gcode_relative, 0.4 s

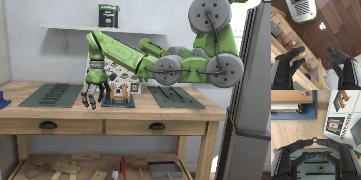R 440 -502 986, -1 0 -100, 39 -92 0, 9, tips 18 -14 131, 18 11 131, -18 6 129, -18 -6 129. L 482 126 1024, 0 -1 -100, 25 97 0, 60, tips 18 38 147, 18 -38 147, -18 -38 146, -18 38 146. Base. Camera 106 893 1323, 26 -93 -27, -96 -28 6

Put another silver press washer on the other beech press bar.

T1 G91 G1 X71.9 Y51.1 Z5.5 A0.0 B0.0 C0.0 S0.0
T2 G91 G1 X0.0 Y0.0 Z0.0 A0.0 B0.0 C0.0 S60.0
